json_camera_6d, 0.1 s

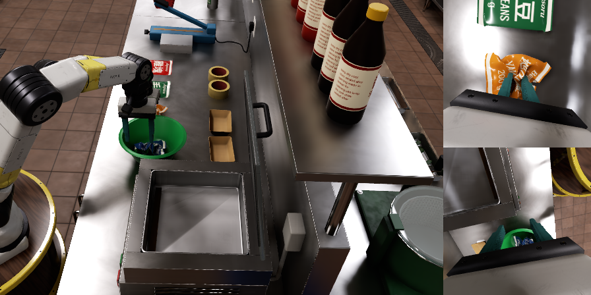R -265 -33 1430, -7 74 67, -100 -4 -7, 65. L -318 -156 1940, -4 53 85, 99 15 -6, 24. Camera 1224, 8 -74 -67
{"right": {"position": [-0.265, -0.033, 1.430], "rotation": [0.025, 0.674, -0.738, -0.997, -0.038, -0.068], "gripper": 0.065}, "left": {"position": [-0.318, -0.156, 1.940], "rotation": [0.161, -0.836, 0.525, 0.986, 0.155, -0.055], "gripper": 0.024}}

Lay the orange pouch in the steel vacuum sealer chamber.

{"right": {"position": [-0.265, 0.001, 1.386], "rotation": [0.024, 0.670, -0.742, -0.997, -0.041, -0.070], "gripper": 0.065}, "left": {"position": [-0.319, -0.152, 1.942], "rotation": [0.161, -0.836, 0.525, 0.986, 0.156, -0.055], "gripper": 0.019}}
